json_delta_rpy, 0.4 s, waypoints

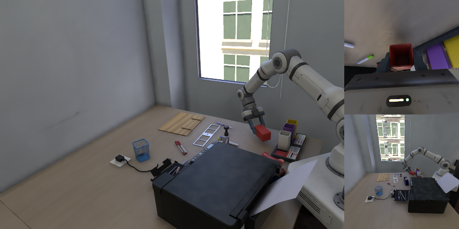R 555 66 66, -66 -5 -75, -1 -100 7, 50. Base. Camera -523 786 785, 88 -19 -43, -26 -96 -9

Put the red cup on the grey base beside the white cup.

{"arm": {"position": {"x": 3.1, "y": 7.4, "z": 12.9}, "rotation": {"roll": -18.9, "pitch": -25.5, "yaw": -20.6}, "grip": 0.42}}
